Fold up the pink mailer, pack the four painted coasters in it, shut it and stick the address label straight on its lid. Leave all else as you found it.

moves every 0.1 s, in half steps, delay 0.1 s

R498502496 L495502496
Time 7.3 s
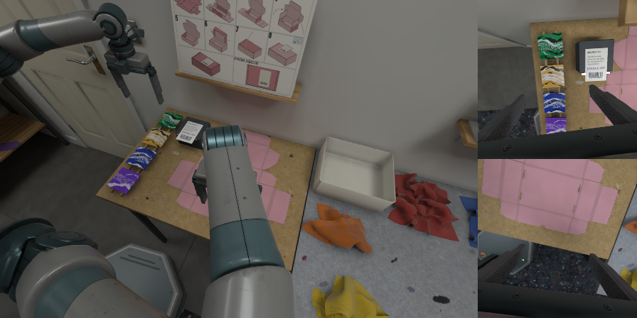C554 R492642314499600500597501475128e498559226 L410635417500600500597500475128e327579393

R498496496 L498498496
R498488496e517490536 L498488496e523504498
R498474496e517476536 L497476497e520490498
R498460496e517462536 L495462496e520476498
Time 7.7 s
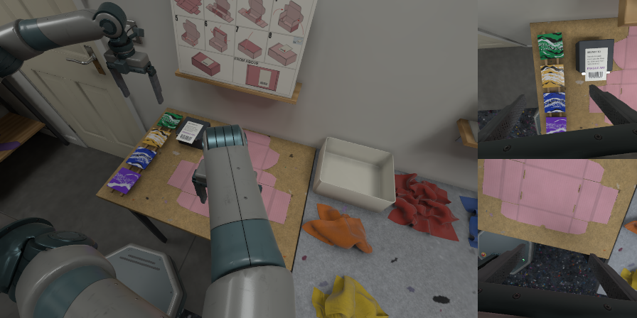C554 R492641314499600500597501475128e498559226 L410634417500600500597500475128e327579393

R498448496e517454536 L495450496e521468497
R498438496e514448536 L495440496e524460497
R498438496e514446536 L497438497e524458497
R498442496e517448536 L497444497e524460497
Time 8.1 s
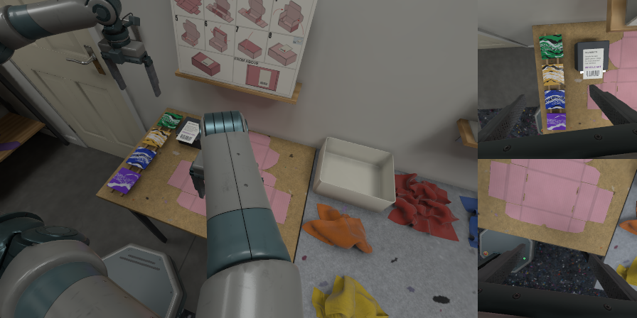C554 R492633314499600500597501475128e497551225 L410626417500600500597500475128e327571393

R498446496e518450537 L498448496e523464498
R498448496e518448537 L498450496e523464498
R498444496e516446537 L497446497e523462498
R498446496e517448538 L497448497e523462498
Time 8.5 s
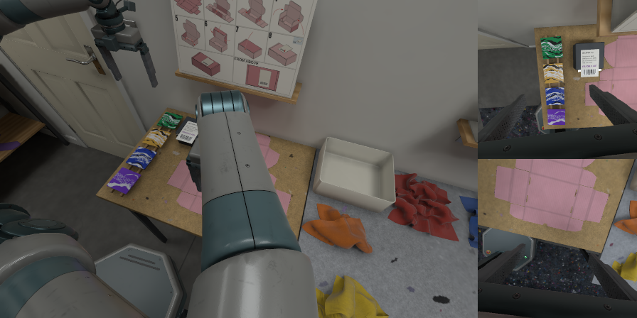C554 R492622314499600500597501475128e497542225 L410615417500600500597500475128e327561393

R498446496e517448538 L495448496e523464498
R498448496e517450538 L495450496e523464498
R498450496e517450538 L497450497e523466498
R498450496e519452540 L497450497e523466498
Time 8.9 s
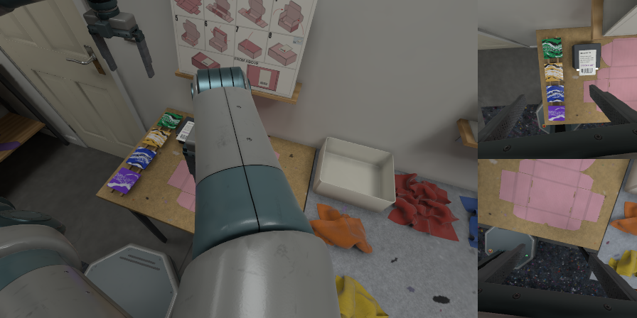C554 R492613314499600500597501475128e497533225 L410606417500600500597500475128e327552393

R498448496e519450540 L498448496e524466497
R498448496e519450540 L497450495e523466498
R497448495e519450540 L497450495e523464498
R497448495e519448540 L495450496e523464498
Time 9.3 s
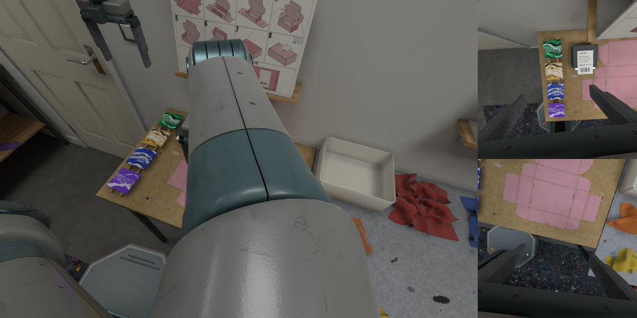C554 R492604314499600500597501475128e497524225 L410597417500600500597500475128e327543393

R498452496e520450541 L497454497e523466498
R498462496e522454542 L497462497e523472501
R498474496e522470542 L497476497e523486501
hold
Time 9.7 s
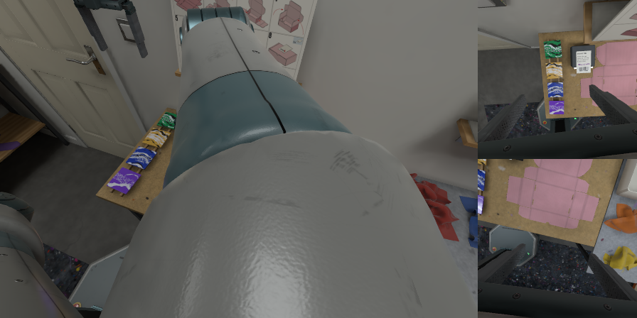C554 R492596314499600500597501475128e497515225 L410589417500600500597500475128e327534393

hold
hold
hold
B500499500
B500494499
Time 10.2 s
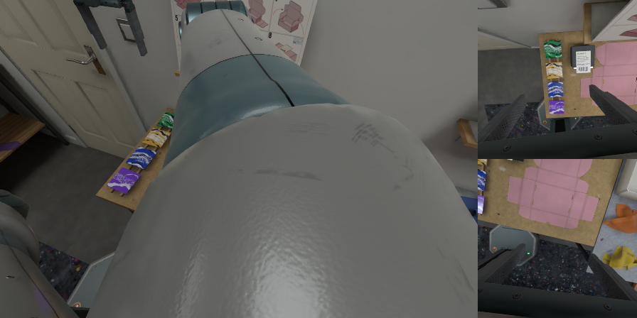C554 R492596314499600500597501475128e497513225 L410588417500600500597500475128e327533393

R500500494 B499485498
B498476497
B498468495
B498461494
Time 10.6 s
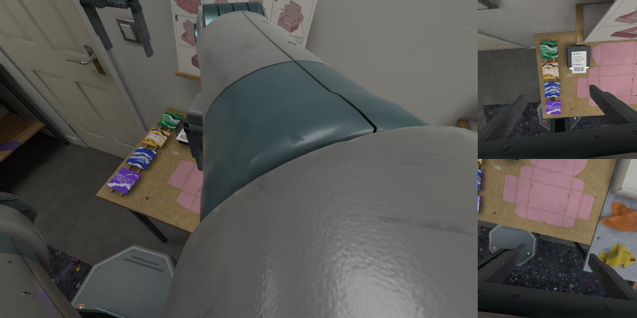C554 R497595312500600500597500474128e503513222 L415588415500600500597500474128e333533392

B497454493
B496448492
B496444492
B496441492
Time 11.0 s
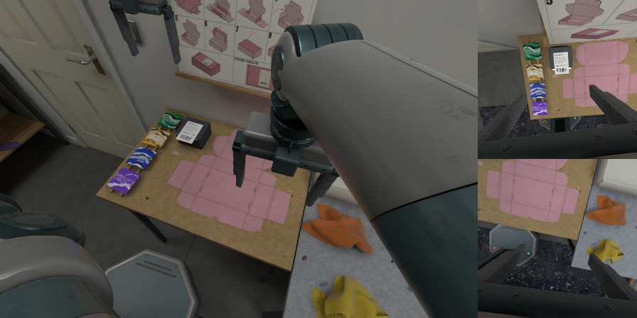C554 R520596300499600500596501472128e520513213 L441588406500600500596500472128e354532386

B496440491
B496439491
B496440491
B496442491
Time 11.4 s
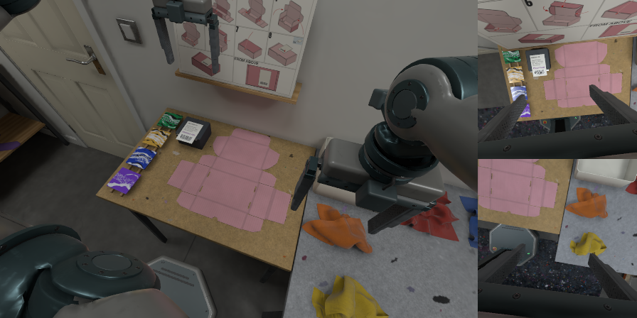C554 R546596288499600500595501469128e543513201 L470588396500600500595500470128e381533377

B496446491
B497450492
B497456494
B498463495
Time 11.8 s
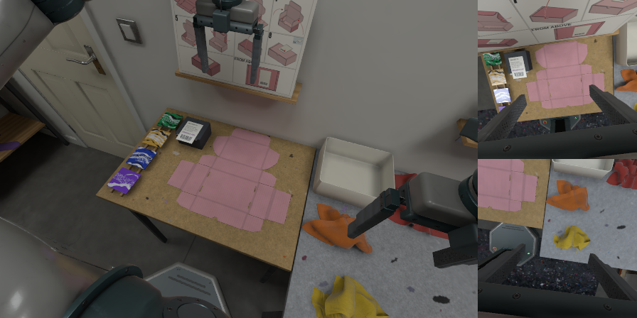C554 R568596275499600500594501467128e564513188 L495588385500600501594501467128e406532369

B498471495
B499478496
B499487498
L493500495
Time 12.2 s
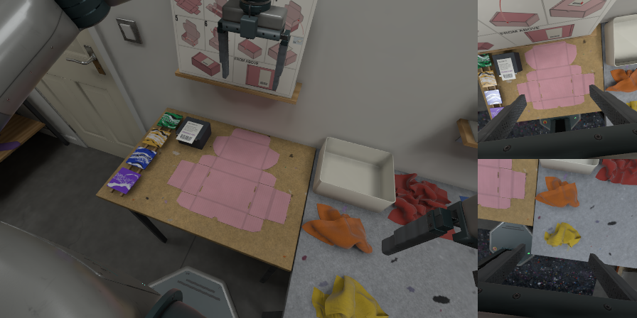C554 R580596269499600500594501466128e575513181 L507588380500600500594501466128e420533364

hold
hold
hold
hold
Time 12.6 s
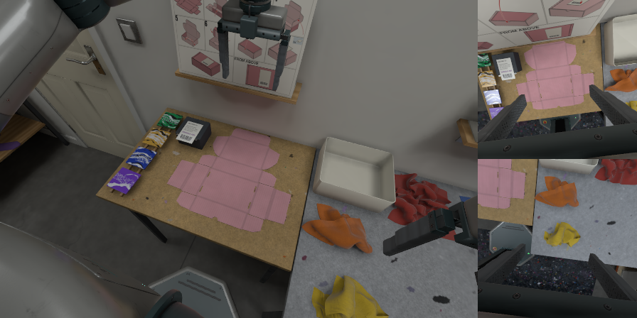C554 R579595269499600500594500466128e576513180 L506588380500600500594500466128e421532364

hold
hold
hold
hold
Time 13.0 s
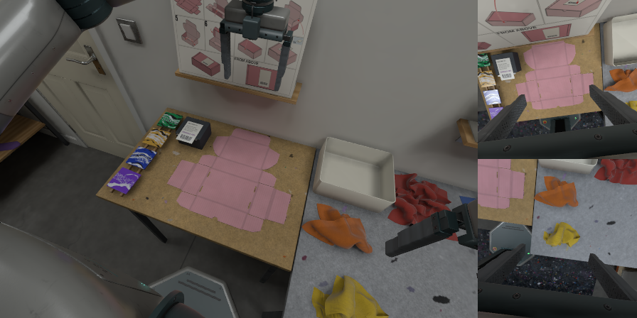C554 R580596269499600500594501466128e576513180 L508588379500600500594501466128e422532364

R495500497500500500500 L492502497 E504501
E524506
R499502494 E554514
E584522
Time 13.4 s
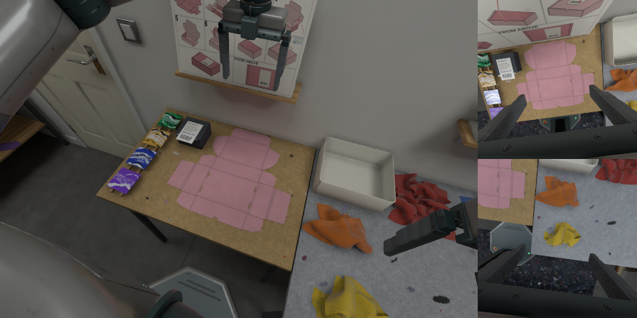C554 R579596269499600500594501466128e577513180 L507588379500600500594500466128e422533364

E599526
E593525
E566518
hold
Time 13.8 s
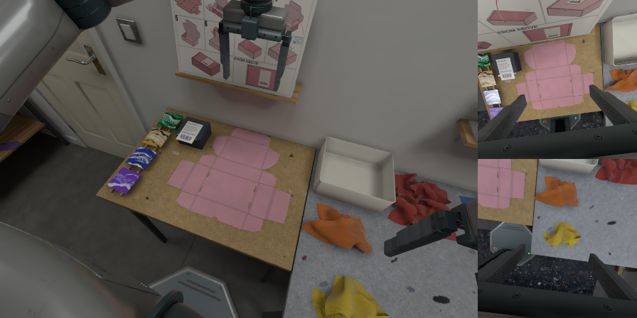C554 R580596269499600500594501466128e577513180 L507588379500600500594500466128e422533364

hold
hold
hold
hold
hold
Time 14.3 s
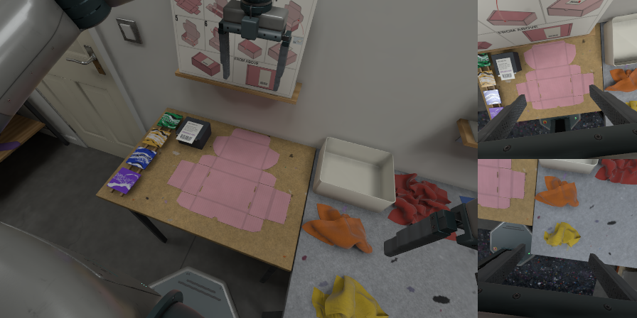C554 R580596269499600500594501466128e577513180 L507588379500600500594500466128e422533364

R498498496500500500484 L468542502500500500483
R498500496500500500468 L439584506500500500465
L415616511
R495498498499500498484 L408622512499500498483e424582542
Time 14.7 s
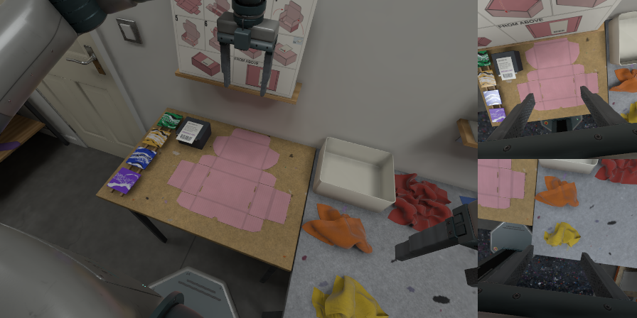C554 R580596269498600500594502466096e577513180 L502597380499600501594501466093e417536367

L408624512e426578534
R497500495499500498484 L411624508500500500483
R499500494 L413622507
R499500494502500499484 L413622507500498500483
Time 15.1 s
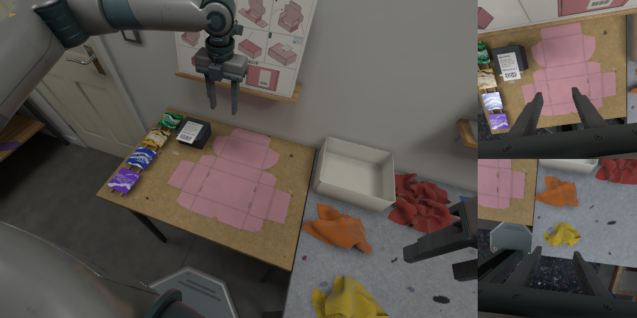C554 R579596269499600500594501465064e577513180 L486618383500600501594500466059e401547373

L410624511
R497500495500500500484 L408624512498500501482e434580509
Re524500542 L410624511e438576504
R498500496499500498484 L412622510500500500486e443574500
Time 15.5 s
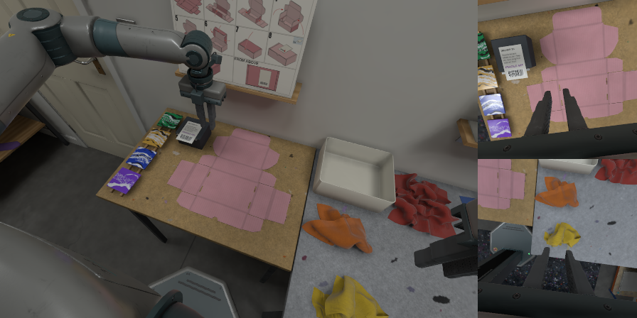C554 R579596269499600500594501465032e576513180 L471639385500600500594500466024e386560376

L416616508e446574497
R497498495500498500484 L422608507500500500491e451568494
R497498495 L430594506e466560494
R497500495500500500500 L443578506e472550493
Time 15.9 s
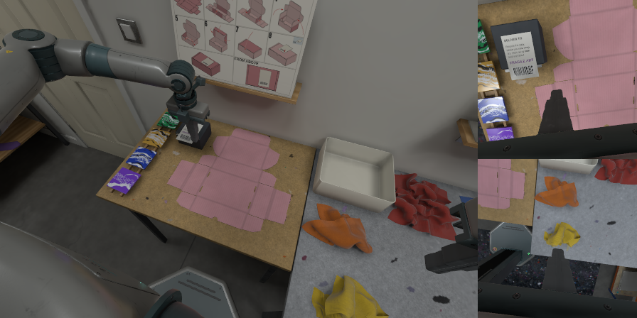C554 R579596269499600500594501466000e577513180 L457659387500600500594500466000e374571376

L464550503
hold
hold
L497500497
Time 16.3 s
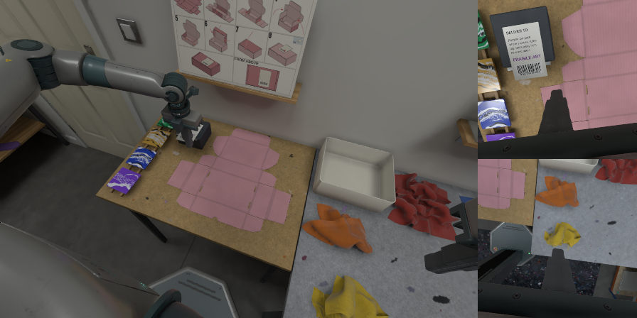C554 R579596269499600500594501465000e577513180 L452667388500600500594500466000e368576375

L497500497
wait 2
R497498495 L497502497
R496498491 L496502495
hold
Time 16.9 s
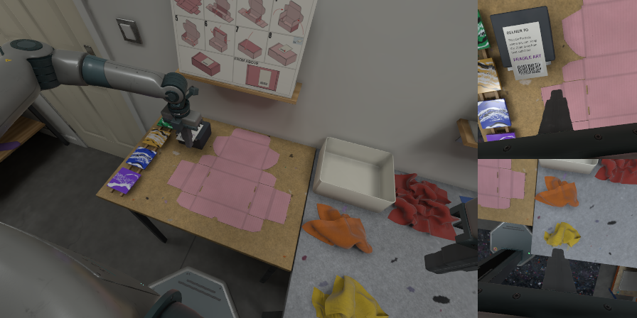C554 R579596269499600500594501465000e577513180 L451667388500600500594500466000e368576375

hold
hold
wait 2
R498500496
R498502496
